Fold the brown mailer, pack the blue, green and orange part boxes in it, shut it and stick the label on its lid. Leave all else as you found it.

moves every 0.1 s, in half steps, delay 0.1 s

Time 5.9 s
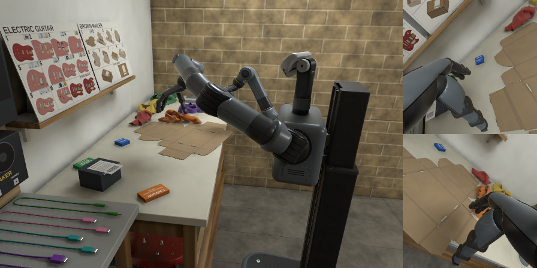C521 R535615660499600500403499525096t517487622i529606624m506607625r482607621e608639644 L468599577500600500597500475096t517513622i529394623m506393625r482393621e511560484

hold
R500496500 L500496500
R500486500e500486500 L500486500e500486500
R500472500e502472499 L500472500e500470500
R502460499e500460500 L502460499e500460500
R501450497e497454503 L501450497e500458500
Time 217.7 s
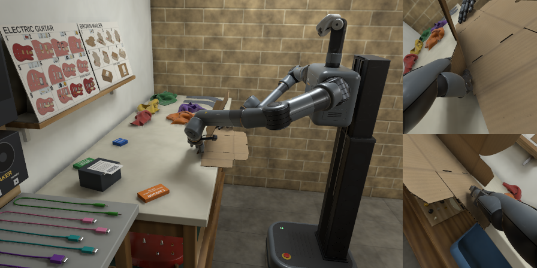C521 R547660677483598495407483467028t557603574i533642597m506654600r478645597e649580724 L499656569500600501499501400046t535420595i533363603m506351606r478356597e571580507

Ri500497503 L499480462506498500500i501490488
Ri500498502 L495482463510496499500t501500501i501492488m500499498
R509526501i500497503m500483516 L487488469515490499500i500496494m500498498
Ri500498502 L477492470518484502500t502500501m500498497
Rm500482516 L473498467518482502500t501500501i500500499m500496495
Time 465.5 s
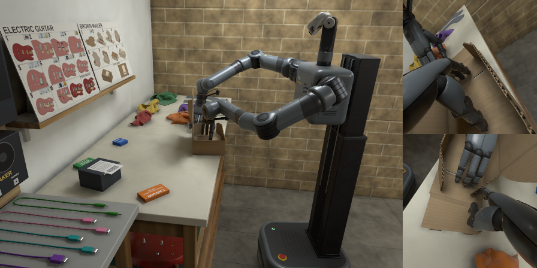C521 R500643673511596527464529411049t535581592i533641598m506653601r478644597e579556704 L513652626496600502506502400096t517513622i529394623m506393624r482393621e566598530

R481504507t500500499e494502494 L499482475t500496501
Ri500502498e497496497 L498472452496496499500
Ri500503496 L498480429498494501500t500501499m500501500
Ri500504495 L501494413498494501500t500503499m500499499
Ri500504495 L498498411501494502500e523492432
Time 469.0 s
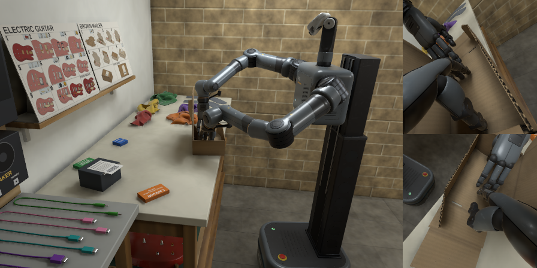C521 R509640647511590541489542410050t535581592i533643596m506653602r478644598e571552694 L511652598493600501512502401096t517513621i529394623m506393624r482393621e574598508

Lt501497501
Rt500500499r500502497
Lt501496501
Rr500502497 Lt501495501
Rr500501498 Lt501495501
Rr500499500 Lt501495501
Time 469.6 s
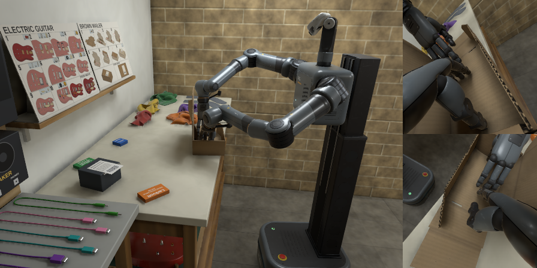C521 R509640647511590541489542410050t535581591i533643596m506653602r478646595e571552694 L511652598493600501512502401096t517511622i529394623m506392624r482393621e574598508

Rr500498502 Lt501496501m500499501
Rr500497504 Lt500497500
Rr501496506
Rr501496506 Lt500497501
Rt500500501
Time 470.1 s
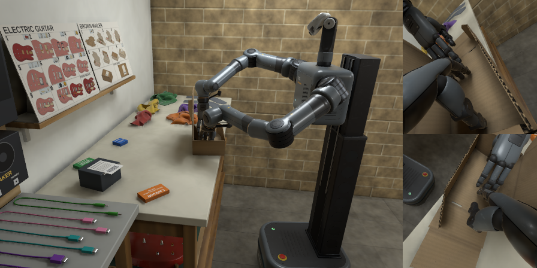C521 R509640647511590541489542410050t535581591i533643596m506653602r478641601e571552694 L511652598493600501512502401096t517511621i529394623m506392625r482393621e574598508

Rr500501499 Lt501497501m500499501
Rr500504494
hold
hold
Rt500500499r499505494 Lm500499500
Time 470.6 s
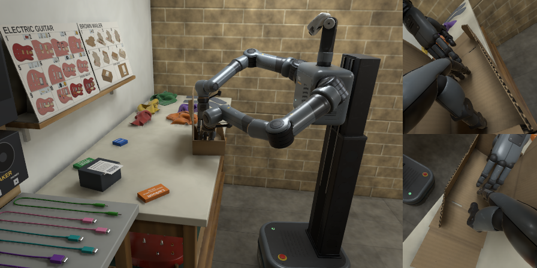C521 R509640647511590541489542410050t535581592i533643596m506653601r478641601e571552694 L511652598493600501512502401096t517511622i529394623m506393625r482393621e574598508

hold
Rt500500499
Rr500504494
Rr500504494
hold
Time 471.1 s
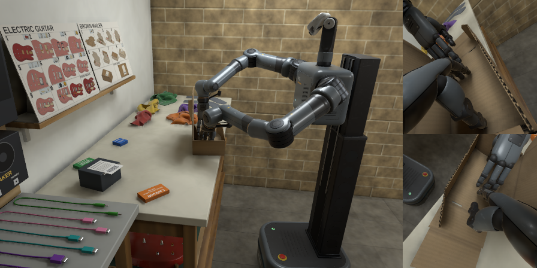C521 R509640647511590541489542410050t535581591i533643596m506653601r478645597e571552694 L511652598493600501512502401096t517511622i529394623m506393624r482393621e574598508

Rr500504494
Rt500500501
hold
Rr500504494
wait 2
Rr500504494
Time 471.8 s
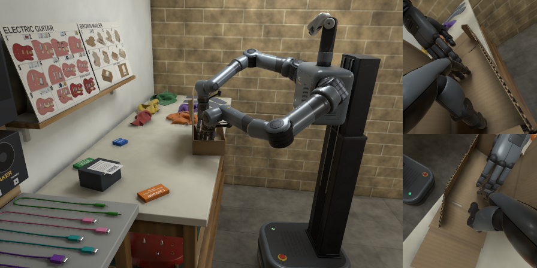C521 R509640647511590541489542410050t535581592i533643596m506653601r478646595e571552694 L511652598493600501512502401096t517511622i529394623m506393624r482393621e574598508

hold
Rt500500499
Rr500504494
Lm500500501
Rr500504494
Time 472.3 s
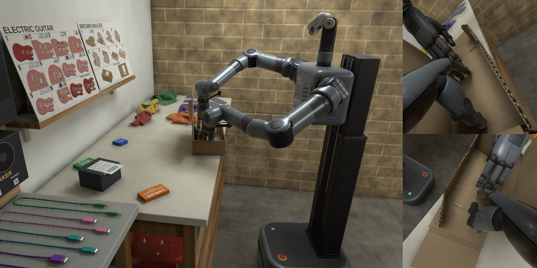C521 R509640647511590541489542410050t535582591i533643596m506653601r478648592e571552694 L511652598493600501512502401096t517511622i529394623m506393624r482393621e574598508

Rr500504494
Rr500504494 Lt500497500
hold
Rr500500499
Rr500497504
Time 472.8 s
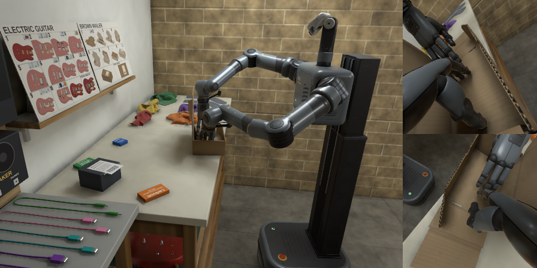C521 R509640647511590541489542410050t535582591i533643596m506653601r477652587e571552694 L511652598493600501512502401096t517510621i529394623m506393624r482393621e574598508

Rr501493510
Rr501490513
Rr501489512
Rr501489511
hold
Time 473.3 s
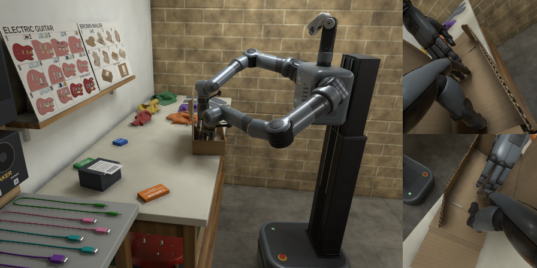C521 R509640647511590541489542410050t535581591i533643596m506653601r479638603e571552694 L511652598493600501513502401096t517510621i529394623m506393624r482393621e574598508

Rr500501499
Rt500500501r499509491
Rr499511488
Rr499511488
Rr499510487
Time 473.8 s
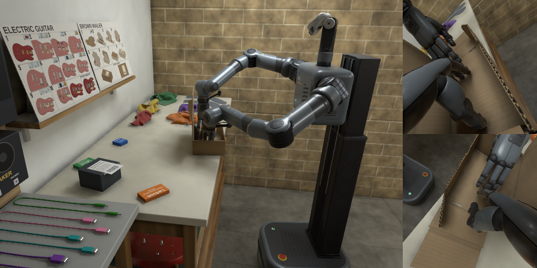C521 R509640647511590541489542410050t535581592i533643596m506653601r478646595e571552694 L511652598493600501512502401096t517510621i529394623m506393624r482393621e574598508

Rt500500499
Rr500501498
Rr500498503
Rr501494508
Rr501490513 Lt501498501
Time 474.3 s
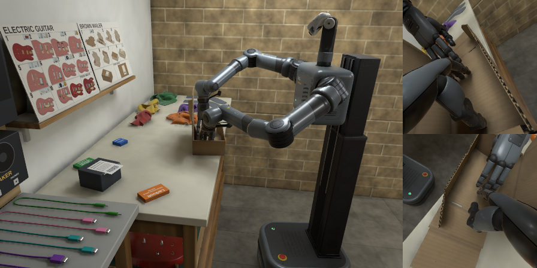C521 R509640647511590541489542410050t535582591i533643596m506653601r478649591e571552694 L511652598493600501513502401096t517510621i529394623m506393624r482393621e574598508

Rr501489512
Rr501489512
Rr501495505 Lm500500501
Rr500502498
Rt500500501r499506493
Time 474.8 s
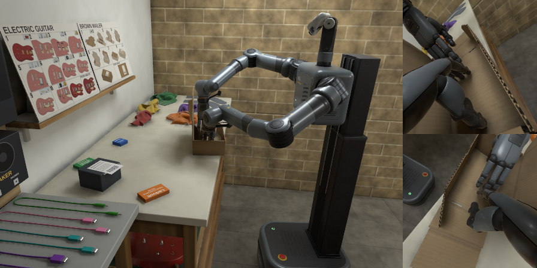C521 R509640647511590541489542410050t535581591i533643596m506654601r479636605e571552694 L511652598493600501512502401096t517511622i529394623m506393625r482393621e574598508

Rr499506493
Rr499508491
Rr499510488
Rt500500499r499509488 Lm500499501
Rr499506491
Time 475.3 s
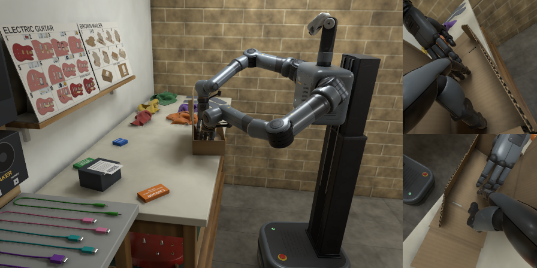C521 R509640647511590541489542410050t535581592i533643596m506654601r478649591e571552694 L511652598493600501512502401096t517510622i529394623m506393625r482393621e574598508

Rr500501499
Rr501494508
Rr501491512
Rr501490513
Rr501489512
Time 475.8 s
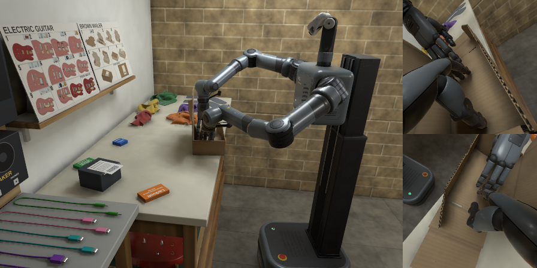C521 R509640647511590541489542410050t535581591i533643596m506654601r478643599e571552694 L511651598493600501512502401096t517510622i529394623m506393625r482393621e574598508

R498502505r501493507 Lm500499500
R507502538499496504500r500503496
R519500578501494510500t500500501r499505495
R518498598501494508500r499507493e553482553
R512494600499494504500r500504495e545486541
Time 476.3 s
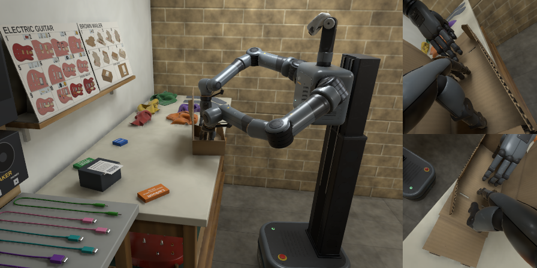C521 R512639661505591542490542410050t535581592i533643596m506654601r478642600e579550702 L511652598493600501512501401096t517510622i529394623m506393624r482393621e574598508

R510492598500494500500e543494538
R517490594501496497500r500501498e544496535
R543492572501496497500e553490536
R572498546499496498500e569480539
R589500523t500500499 Lm500498501
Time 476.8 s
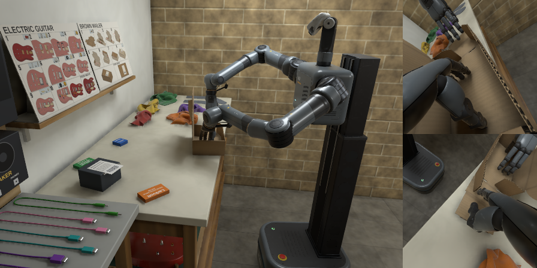C521 R523637682502591542494542409050t535581592i533643596m506654601r478644597e594547713 L511652598494600501512501401096t517510622i529394623m506393624r482393621e574597508

R591502506
R573512472
R543522442499498498500
R498520446
R460512465500502500500
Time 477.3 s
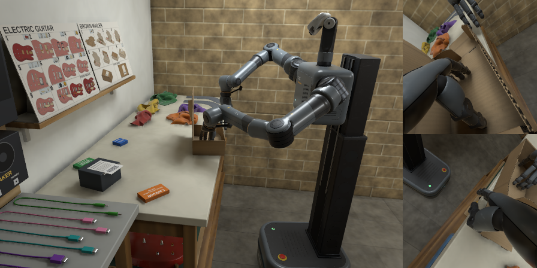C521 R538639674502591542495542409050t535581591i533643596m506654601r478644597e602546717 L511652598493600501513502401096t517510622i529394623m506393625r482393621e574598508

R443508478t500500501 Lt501498500
R439508479500502500500
R441506479501500502500r500500501e449504471
R443506478499500504500r500499502 Lt501497501
R441504477500498506500r500500501
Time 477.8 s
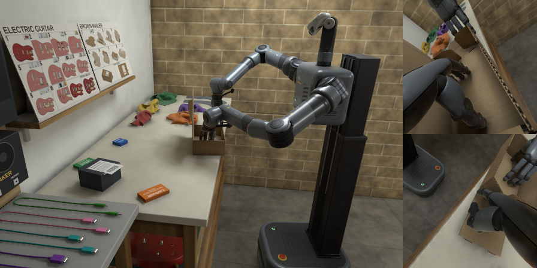C521 R523641668501591542493542410050t535581592i533643596m506653601r478644598e589548710 L511652598493600501512502401096t517510622i529394623m506393625r482393621e574597508

R444504475m500505494r500500499
R458504466499498504500
R476504456499498504500m500504494 Lt501497501
R495502451499498504500t500500499m500504493 Lm500498500
R511500449m500501498
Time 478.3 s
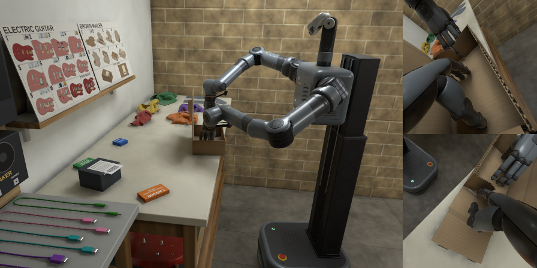C521 R514641657497590543493542410052t535581592i533642597m506658595r478643597e580551704 L511652598493600501512502401096t517510622i529394623m506393625r482393621e574597508

R525502451i500501499m500496505r500501499e495490493
R533502456499500498500i500503498r500500501 Lt501498500
R522502473i500503496m500496506r500501500
Ri500503496m500498503
R498502501i501504494
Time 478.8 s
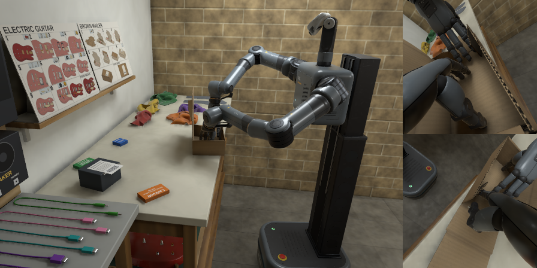C521 R521641648497590543493542410050t535581591i533643597m506654600r478645597e580549703 L511652598493600500512501401096t517510622i529394623m506392624r482393621e574597508

Ri501504495r500501499
Rt500500501i501504494r500501498
Ri501504494
Ri500504494r500502498
Ri500500499r500504495
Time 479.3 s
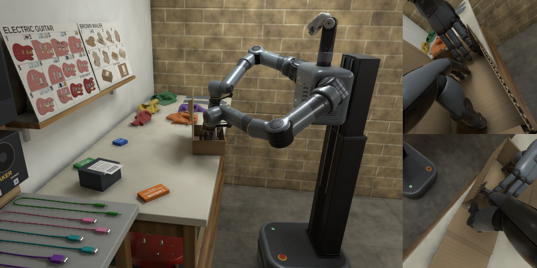C521 R521641648497590543493542410053t535581592i534648590m506653601r478644598e580549703 L511652598493600501512501401096t517510622i529394623m506393624r482393621e574597508

Ri500497503r500503496
Ri499494507r500499500
Ri499491510
Rt500500499i499494508r500498502
Lt500498500
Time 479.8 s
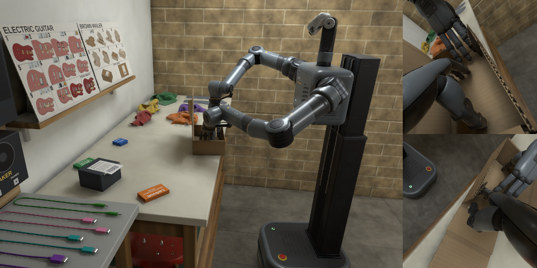C521 R521641648497590543493542410049t535581592i533640599m506653601r478645596e580549703 L511652598493600501512501401096t517510622i529394623m506393624r482393621e574597508

Rt500500499i499496505
Ri500500501 Lm500499501
Ri500503497
Ri501508490
Rt500500501i501504495
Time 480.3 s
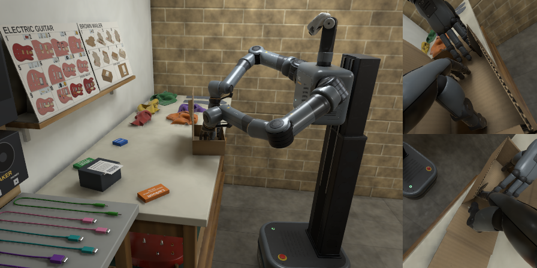C521 R521641648497590543493542410049t535581591i533640600m506653601r478644597e580549703 L511652598493600501513502401096t517510621i529394623m506392625r482393621e574597508

Ri501504494
Ri501504494
Lm500500501
hold
Ri501504494
hold
Lm500500501
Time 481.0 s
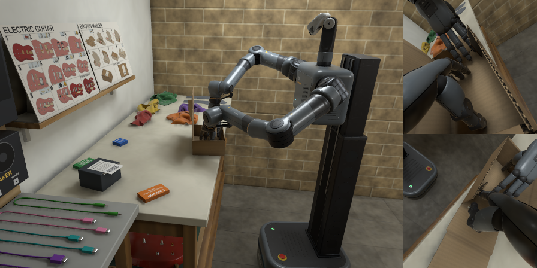C521 R521641648497590543493542410050t535581592i533643596m506653601r478644597e580549703 L511652598493600501512502401096t517510621i529394623m506393625r482393621e574597508

Ri501504494 Lm500500501
Lm500500501
R492494503499502498500 Lm500500499
R480466509500504494500i501504494 Lm500500499
R472440516499504490500 Lm500500499
R475430520494502494500i501504494 Lt501498501m500500501
R482442528489502498500i500503496
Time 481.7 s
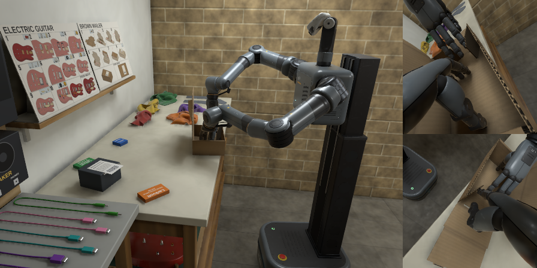C521 R517631650502591541493541409052t535581592i534646593m506653601r478644597e581546703 L511652598494600500513501401096t517510621i529394623m506393623r482393621e574597509

R489470540478502499500i500500499 Lm500500502
R494498549468502501500i500499502e537506531
R497510552467502501500i499496505
R495512551467502501500t500500499
R496514548467502501500i500497503
